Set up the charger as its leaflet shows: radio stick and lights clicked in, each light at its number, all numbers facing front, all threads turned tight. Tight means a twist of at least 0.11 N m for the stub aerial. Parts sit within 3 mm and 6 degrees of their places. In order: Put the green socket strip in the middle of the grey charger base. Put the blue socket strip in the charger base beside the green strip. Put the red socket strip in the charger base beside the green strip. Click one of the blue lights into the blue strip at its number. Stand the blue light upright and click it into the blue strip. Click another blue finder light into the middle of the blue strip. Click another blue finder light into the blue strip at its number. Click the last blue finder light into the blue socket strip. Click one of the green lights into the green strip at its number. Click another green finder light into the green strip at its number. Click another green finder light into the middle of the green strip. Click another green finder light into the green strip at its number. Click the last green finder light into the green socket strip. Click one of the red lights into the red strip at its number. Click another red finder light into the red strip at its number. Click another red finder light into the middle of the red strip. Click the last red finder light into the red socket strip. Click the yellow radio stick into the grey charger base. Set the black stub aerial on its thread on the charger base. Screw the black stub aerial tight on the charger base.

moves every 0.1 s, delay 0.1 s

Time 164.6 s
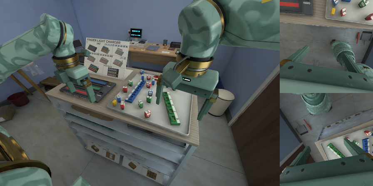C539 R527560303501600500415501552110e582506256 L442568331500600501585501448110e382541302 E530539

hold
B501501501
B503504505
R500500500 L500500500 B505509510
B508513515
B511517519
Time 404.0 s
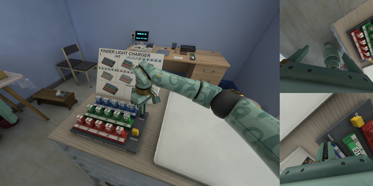C539 R503604339500600500431500428010e567558308 L397561290499600500590501543110e364517226 E493539

hold
R500500499500499500500
hold
R500499499500495500500
R500499500500475500500
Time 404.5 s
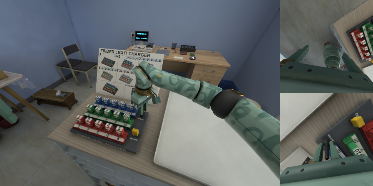C539 R503604339500600500431500428022e567558307 L397561290499600500590501543110e364517226 E493539

R500499500500453500500e502492502
R500499499500444500500
R500499499501441500500
R500499500501441501500
R500499500500442500500
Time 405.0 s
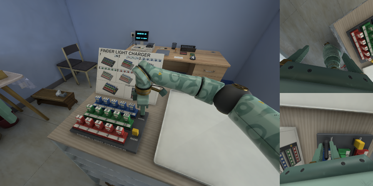C539 R503603339500600500505500400022e568553308 L397560290499600500590501543110e364517226 E493539

R500499499500442500500
R500499499500441500500
R501499500500441500500
R500499500501441500500
R500500499501441501500
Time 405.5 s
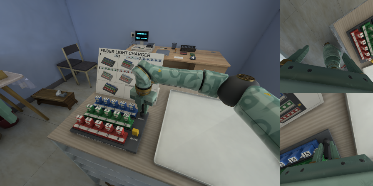C539 R503603339500600500592499460022e569545309 L397560290499600500590501543110e364517226 E493539

R500500499500440500500
R501499500500442500500
R500499500501441500500
R500499500501441501500
R500499499500442500500
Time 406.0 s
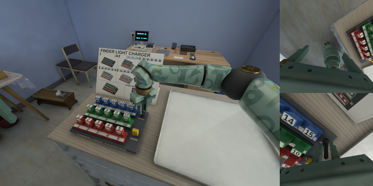C539 R503603339500600500576500565022e569539309 L397561290499600500590501543110e364517226 E493539

R500499499500442500500
R500499500500441500500
R500500500500441500500
R500499500501441500500
R500499499501441501500
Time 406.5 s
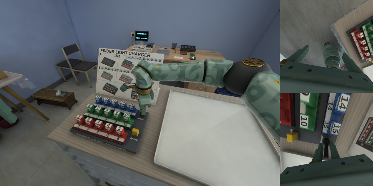C539 R503603339500600500475500597022e568534309 L397560290499600500590501543110e364517226 E493539

R500499499500441500500
R500499500500441500500
R500500500500441500500
R500500500501441500500
R501499499501446500478
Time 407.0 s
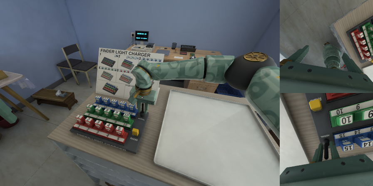C539 R503603339500600500402500520022e567531309 L397561290499600500590501543110e364517226 E493539

R500499499500466500500
hold
hold
R500499499500504500500
R500499499500525500500e503505500
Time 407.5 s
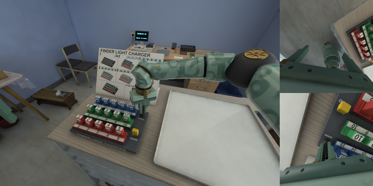C539 R503603339500600500405500468010e566529308 L397560290499600500590501543110e364517226 E493539

R500499500499547501500
R500500500499557501500
R500500500499559501500
R500500499499559501500
R500500499499559501500
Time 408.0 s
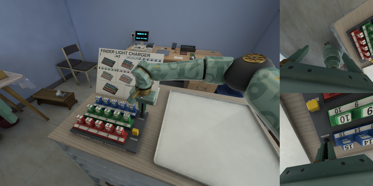C539 R503604339501600500412500547010e567532309 L397561290499600500590501543110e364517226 E493539

R500500499499559501500
R500500499499559501500
R500500499499559501500e505511500
R500500499500559501500
R500500499500559501500
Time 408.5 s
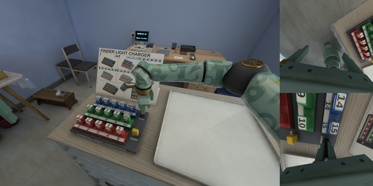C539 R503603339501600500503500600010e568536309 L397561290499600500590501543110e364517226 E493539

R500500499499558501500
R500500499500558501500
R500500499500559501500
R501500499499560501500e502514500
R501500499499559500500
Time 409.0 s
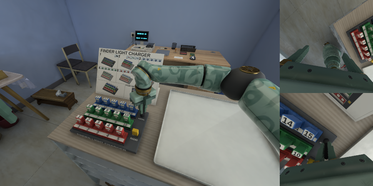C539 R503603339500600500591499541010e569541309 L397561290499600500590501543110e364517226 E493539

R500500499499559500500
R500500499499559501500
R500500499499559501500
R500500499499559501500
R500500499499559501500
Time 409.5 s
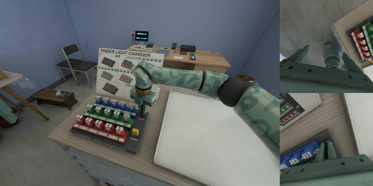C539 R503604339501600500577500436010e569547309 L397561290499600500590501543110e364517226 E493539

R500500499499559501500e499516498
R500500499500558501500
R500500499500558501500
R500500500499559501500
R500500500500555501500
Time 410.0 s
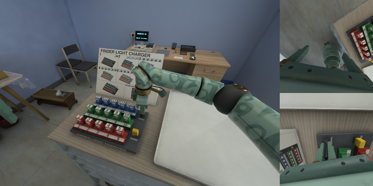C539 R503604339501600500477500403010e568555308 L397561290499600500590501543110e364517226 E493539

R501500500500534501500
R501500500500512501500
hold
hold
R501500500500500500525
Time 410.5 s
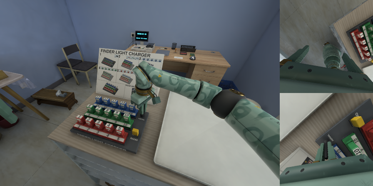C539 R503604339500600500431500428010e568558308 L397561290499600500590501543110e364517226 E493539

hold
hold
hold
R499499499500496500500
R499501499500477500500
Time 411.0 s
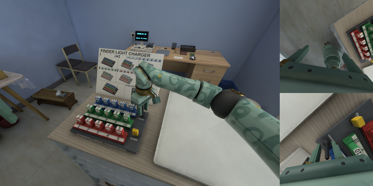C539 R503604339500600500431500428035e567558308 L397561290499600500590501543110e364517226 E493539

R500502500500457500500
R501503500500448500500
R500503499501446501500
R500503499501446501500
R500502500500447500500
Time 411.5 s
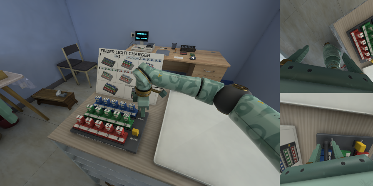C539 R503606339500600500509500400035e569554308 L397561290499600500590501543110e364517226 E493539

R500503500500447500500
R500503500501446500500e501494501
R501503499501447500500
R500503499500446500500
R500503499500446500500
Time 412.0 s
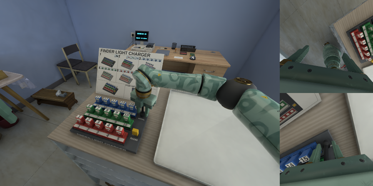C539 R503607339500600500589500454035e569549309 L397561290499600500590501543110e364517226 E493539

R500502500501446500500
R500503500500447500500
R500503499500450500492
R500501499500469501500
hold
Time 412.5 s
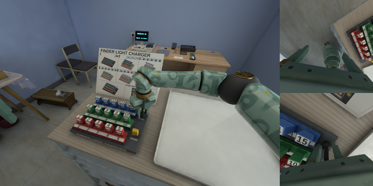C539 R503609339500600500588500547027e568544309 L397561290499600500590501543110e364517226 E493539

R501499500500499500492
hold
hold
R500500500500504500500
R500500500500524500492
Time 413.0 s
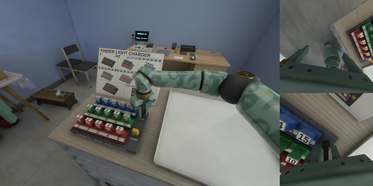C539 R503609339500600500587500550025e568544309 L397561290499600500590501543110e364517226 E493539

R500500500500545500500
R500500500500553500500
R501500500500556500500
R501500500499556500500e500514499
R501500500499556500500
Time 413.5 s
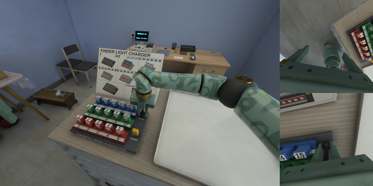C539 R503609339500600500594500465025e569548309 L397561290499600500590501543110e364517226 E493539

R501500500499556500500
R501500500499555500500
R501500500500555500500
R501500500499556500500
R501500500499556500500
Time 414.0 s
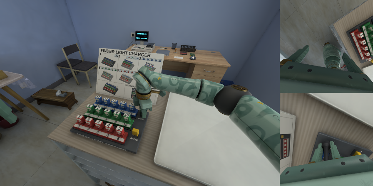C539 R503609339500600500516500401025e569554308 L397561290499600500590501543110e364517226 E493539

R501501500499552500500
R501500500500532500500
R500500500500512500500
hold
hold
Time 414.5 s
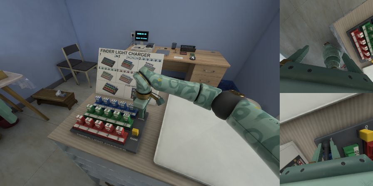C539 R503609339500600500456500410025e568559307 L397561290499600500590501543110e364517226 E493539

R500500500500511500500
R500500500500521500500
R500500500500516500500
R500500501500506500500
hold
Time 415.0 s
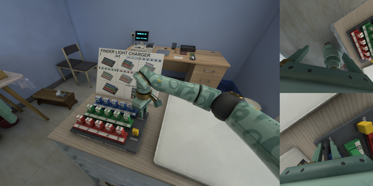C539 R503609339500600500439500420025e568560307 L397561290499600500590501543110e364517226 E493539

hold
R500500501500500500510
hold
R499500500
hold
R500489499
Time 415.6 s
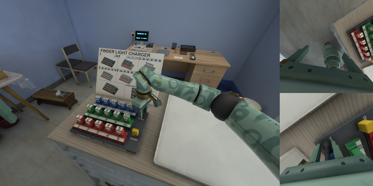C539 R503609339500600500439500421035e568560307 L397561290499600500590501543110e364517226 E493539

R500470499e500486503
R498453498
R495445496
R491452494500490500509
R487472493500472500500
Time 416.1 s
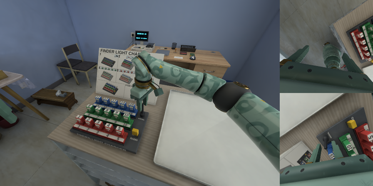C539 R502591339500600500439500421035e567550309 L397561290499600500590501543110e364517226 E493539

R485486493500459500509
R485492492500455500500
R486494492500454500507
R487495492501454500500
R487496493501454500507
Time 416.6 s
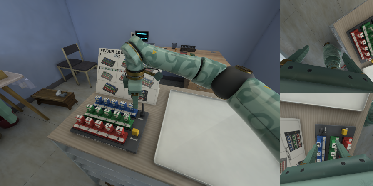C539 R494582335500600499506499400058e561539310 L397561290499600500590501543110e364517226 E493539

R487497493500454500500
R487497494500454500506
R487497493500454500500
R488497493500454501507
R488496493501454501500
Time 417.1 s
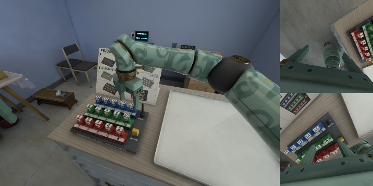C539 R487581331501600500581499441071e555533309 L397561290499600500590501543110e364517226 E493539

R488497493501454500506
R488497494500455500500e489494498
R488497494500454500506e489495498
R488496494500454501500
R488496494501454501507
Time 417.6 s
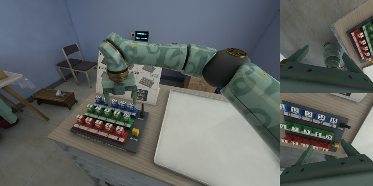C539 R480579328501600500597499524090e550528308 L397561290499600500590501543110e364517226 E493539

R488497493501454500500
R488497493500455500506
R487497493500454500500
R487497493500454501507
R488497493500454501500
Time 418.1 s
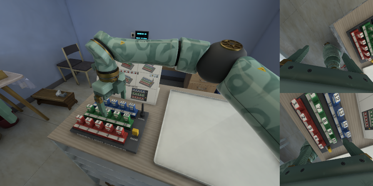C539 R473578325500600500544500590103e543524306 L397561290499600500590501543110e364517226 E493539

R488497494501454500500
R487496493501454500500
R486496493500454500500
R486497492500454500500
R486496493500455501500
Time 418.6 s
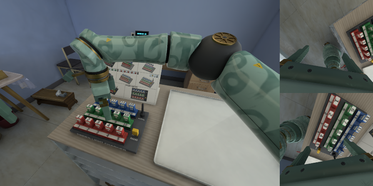C539 R466576321500600500459500591110e536520303 L397561290499600500590501543110e364517226 E493539

R485496492500455501500
R485497492501460500500
R486497492501470500500
R490497494500483500500
R495498497500493500500
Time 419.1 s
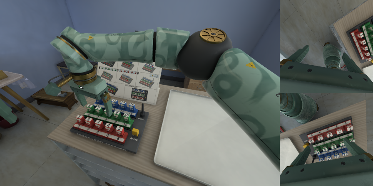C539 R458575317500600500407500538110e529518300 L397561290499600500590501543110e364517226 E493539

hold
hold
hold
hold
hold
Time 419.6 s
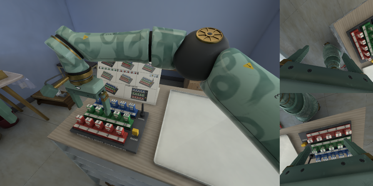C539 R457574317500600500405500532110e527518299 L397561290499600500590501543110e364517226 E493539

hold
hold
hold
hold
hold
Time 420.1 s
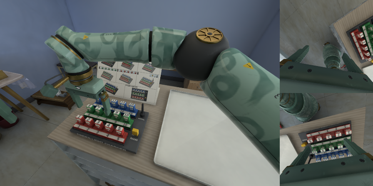C539 R457575317500600500405500532110e527518299 L397561290499600500590501543110e364517226 E493539

done
